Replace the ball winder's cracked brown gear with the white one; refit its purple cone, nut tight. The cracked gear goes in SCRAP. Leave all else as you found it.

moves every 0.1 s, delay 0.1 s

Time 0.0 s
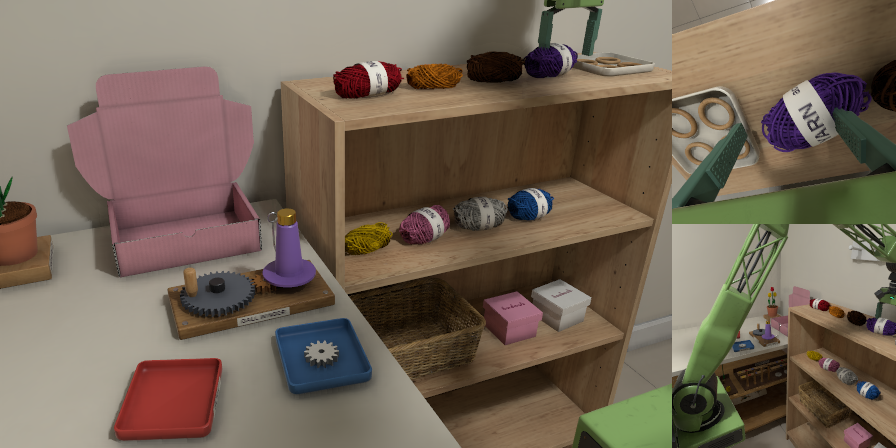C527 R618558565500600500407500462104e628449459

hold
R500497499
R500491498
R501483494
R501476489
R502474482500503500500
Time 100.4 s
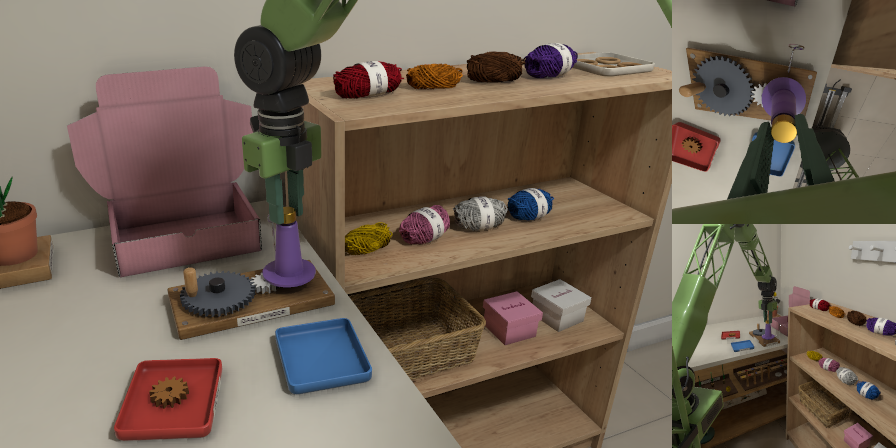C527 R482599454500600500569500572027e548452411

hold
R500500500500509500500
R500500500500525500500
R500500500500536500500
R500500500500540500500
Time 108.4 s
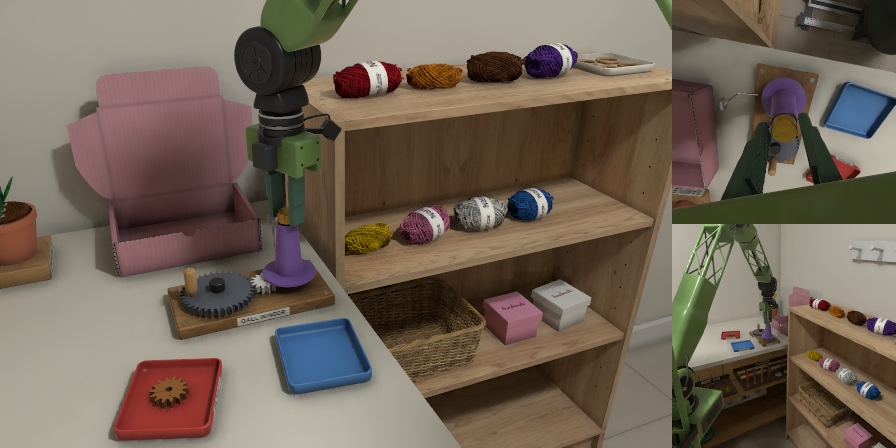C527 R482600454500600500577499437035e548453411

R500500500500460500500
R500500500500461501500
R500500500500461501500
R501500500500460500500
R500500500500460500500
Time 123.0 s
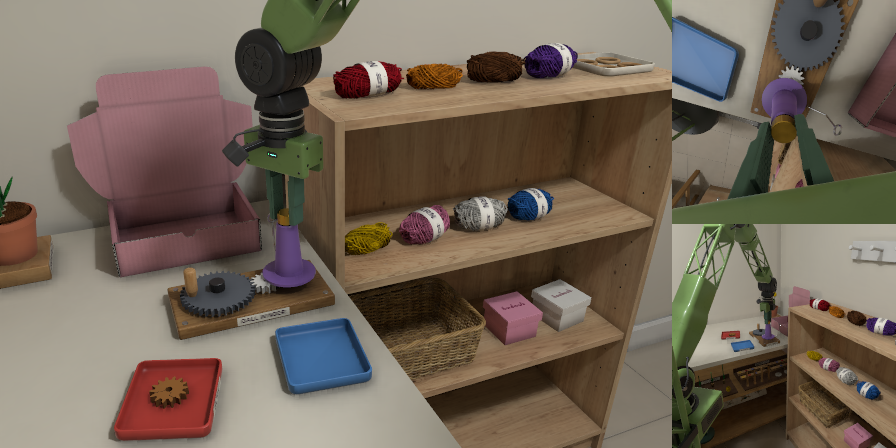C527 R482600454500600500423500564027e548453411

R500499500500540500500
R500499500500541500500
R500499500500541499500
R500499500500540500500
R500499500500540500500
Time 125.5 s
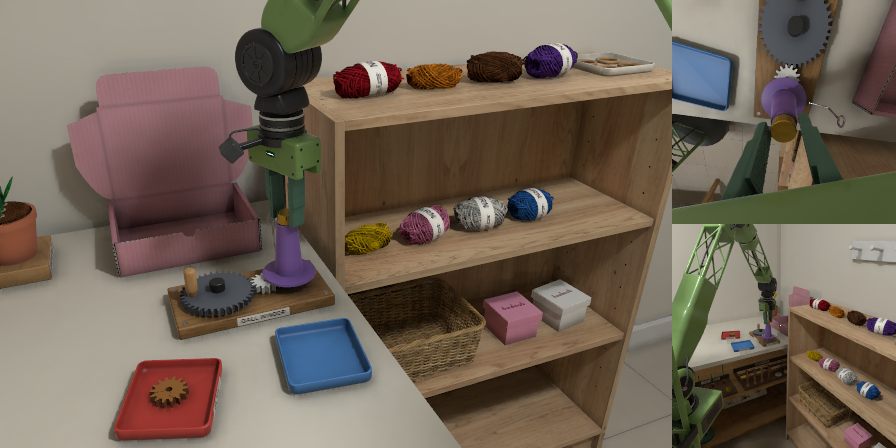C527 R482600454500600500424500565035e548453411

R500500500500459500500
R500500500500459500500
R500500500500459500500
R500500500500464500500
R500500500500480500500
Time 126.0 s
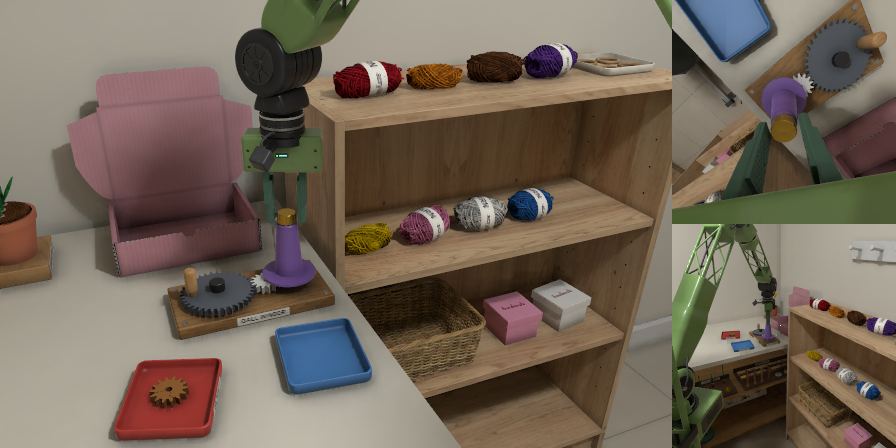C527 R482600454500600500400500495035e548453411

R500500500500494500500
hold
R500500500500500500465
hold
hold
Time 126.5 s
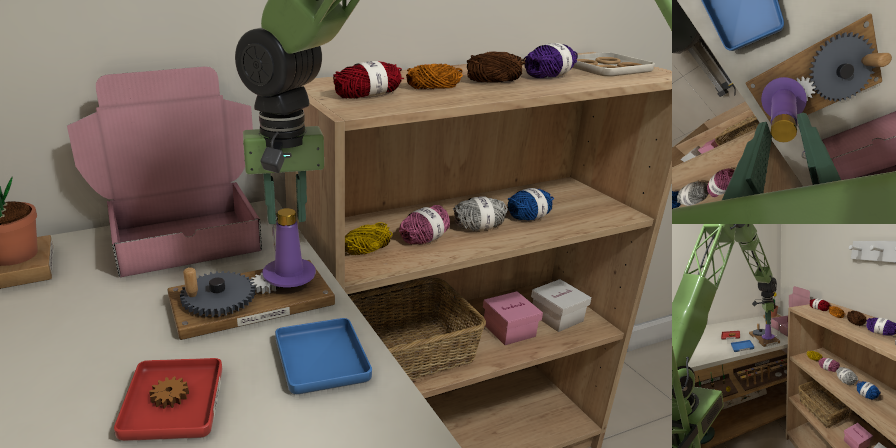C527 R482600454500600500401500483029e548453411

hold
hold
hold
R500500500500505500500
R500500500500521500500
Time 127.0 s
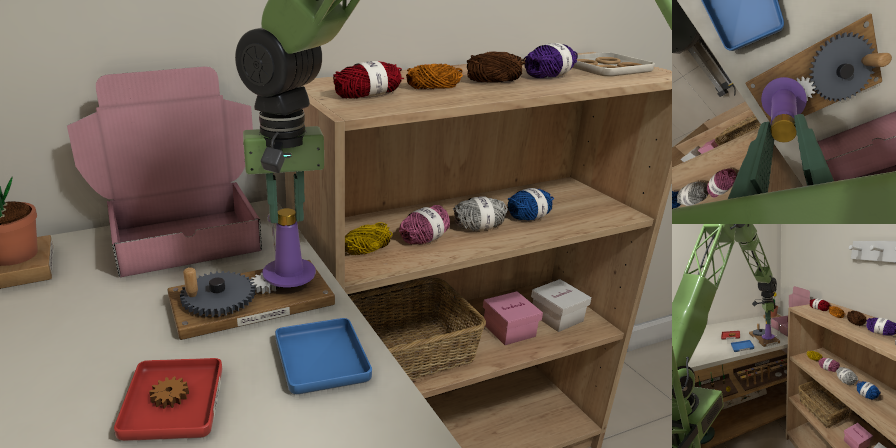C527 R482600454500600500401500484027e548453411

R500500500500535500500
R500500500500540500500
R500500500500541500500
R500500500500541500500
R500500500500541500500
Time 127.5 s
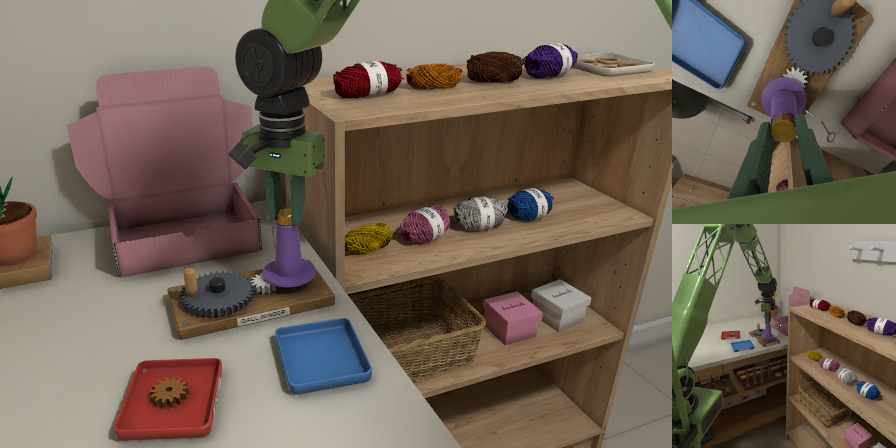C527 R482600454500600500412500548027e548453411

R500500500500541500500
R500500500500541500500
R500500500500540500500
R500500500500541500500
R500500500500541500500
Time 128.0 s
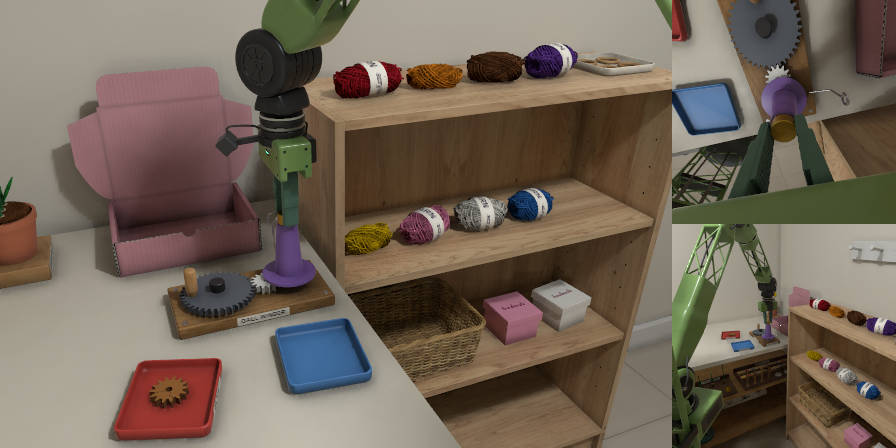C527 R482600454500600500470500595027e548453411

R500500500500541500500
R500500500500542500500
R500500500500535500500
R500500500500518500500
hold
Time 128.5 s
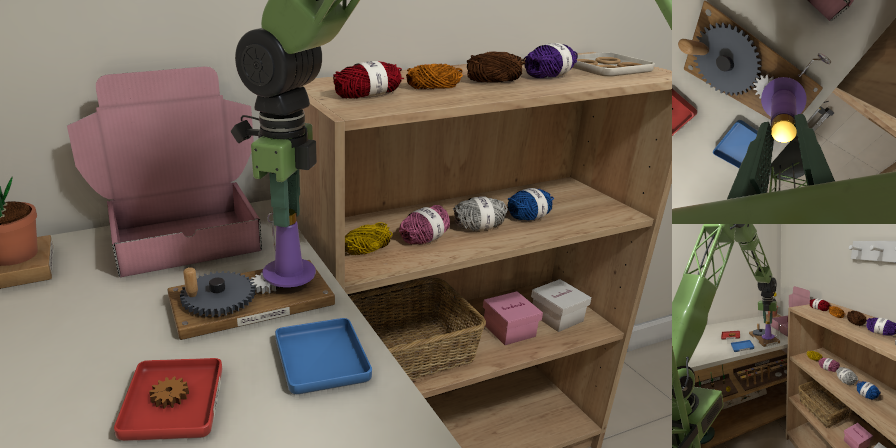C527 R482600454500600500536500593028e548453411

hold
R500500500500501500511
hold
hold
hold
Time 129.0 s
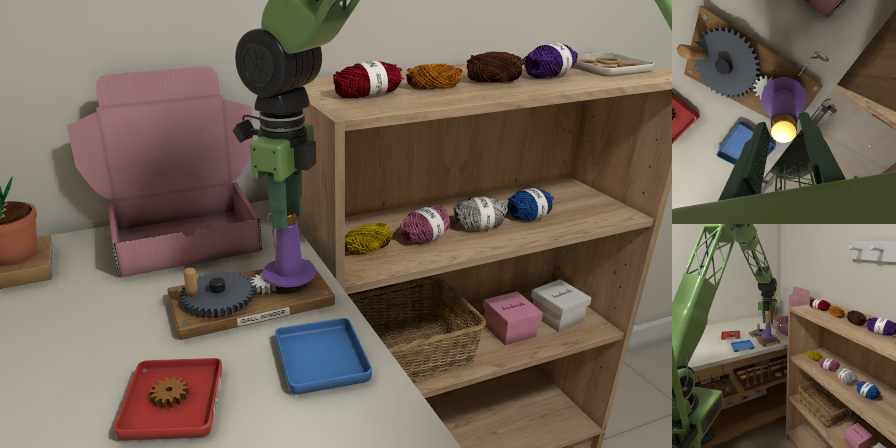C527 R482600454500600500538500592038e548453411

R500499500
R500494500
R500488500500500500540
R500478500500500500540
R499469500500500500540
R500465500500500500533
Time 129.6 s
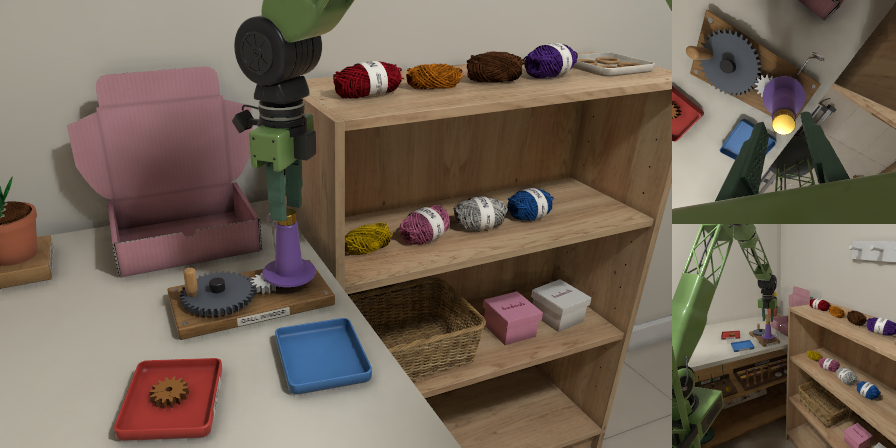C527 R482595454500600500538500592047e551450409

R500468500
R500478500
R500486500
R500494500
hold
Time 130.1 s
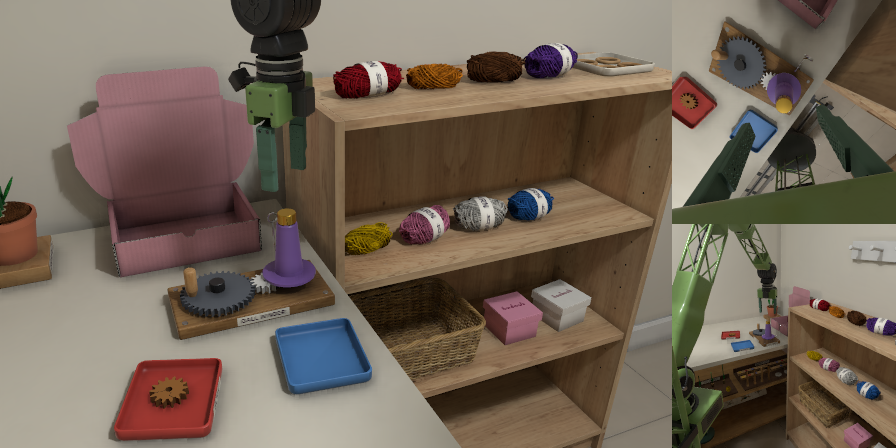C527 R482581454500600500538500592080e557445405

hold
hold
hold
hold
hold
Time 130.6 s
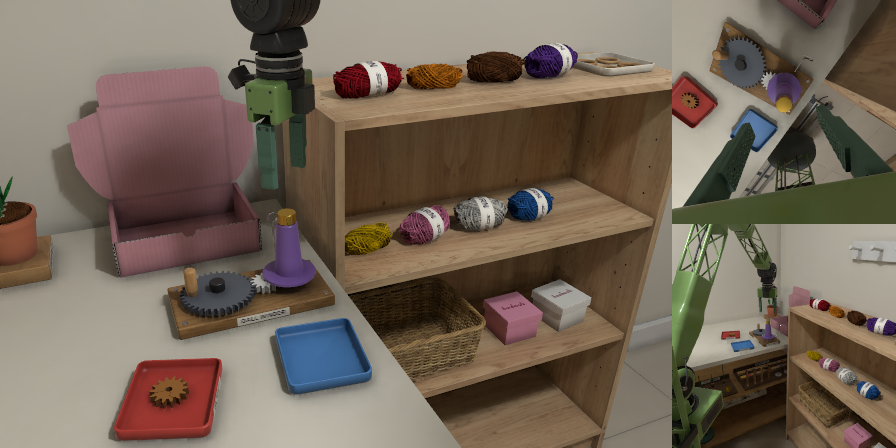C527 R482580454500600500538500592080e558445405

hold
hold
hold
hold
hold
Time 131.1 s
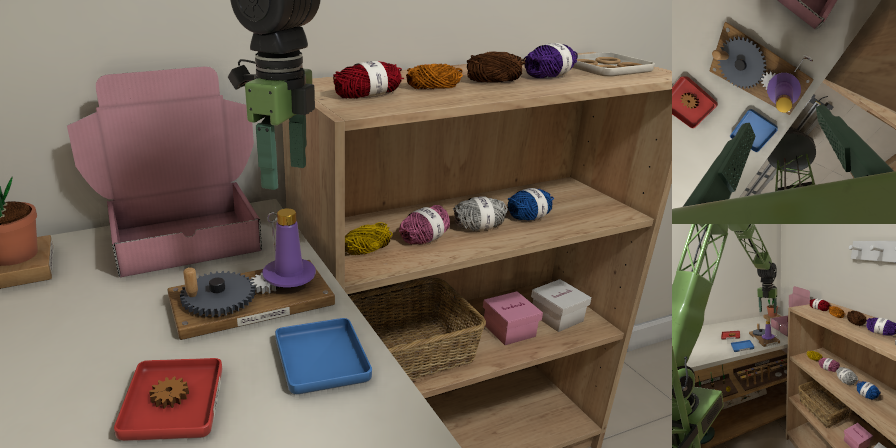C527 R482580454500600500538500592080e557445405

done
